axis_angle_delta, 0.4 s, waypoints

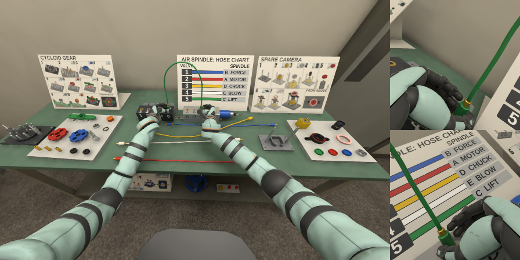R 702 -7 78, 74 60 -31, 64 -76 4, 24, tips 13 21 104, 18 57 106, 3 58 105. L 700 182 80, 73 -61 -30, -64 -77 0, 24, tips 13 -21 104, 18 -57 105, 3 -57 105. Base. Camera 145 5 515, 67 3 -74, 5 -100 -1

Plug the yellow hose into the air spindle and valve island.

right position: -5.4 -6.1 5.0; rotation: -0.83 0.18 0.52 22.7; gripper: 2.4; thumb: 0.0 0.0 0.0; index: 0.0 0.1 0.0; middle: 0.0 0.0 0.0
left position: -5.5 2.9 3.8; rotation: 0.85 0.29 -0.44 21.4; gripper: 2.4; thumb: 0.0 0.0 0.0; index: 0.0 0.0 0.0; middle: 0.0 0.0 0.0
base: 0.0 0.0 0.0
